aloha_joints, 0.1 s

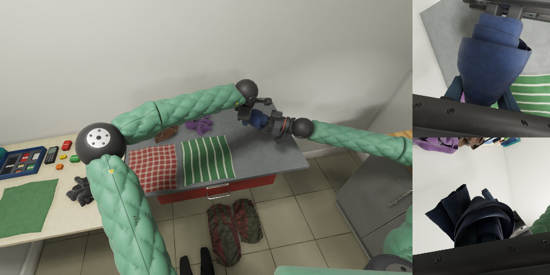R joints 79 69 -79 124 -126 0 -143, 746 -190 988, 59 81 5, -81 58 8, 4. L joints 119 14 -106 96 -77 64 -46, 768 -173 974, 27 -21 -94, -76 55 -34, 48. Torso joints 452. Base. Camera 145 148 1645, 64 -13 -75, -28 -96 -7
[2.071, 0.253, -1.852, 1.678, -1.344, 1.120, -0.807, 0.44, 1.375, 1.212, -1.378, 2.160, -2.200, -0.004, -2.495, 0.04, 0.452, 0.000, 0.000, 0.000]

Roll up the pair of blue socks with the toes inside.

[2.072, 0.252, -1.852, 1.677, -1.343, 1.122, -0.808, 0.42, 1.374, 1.212, -1.377, 2.160, -2.199, -0.004, -2.495, 0.00, 0.452, 0.000, 0.000, 0.000]
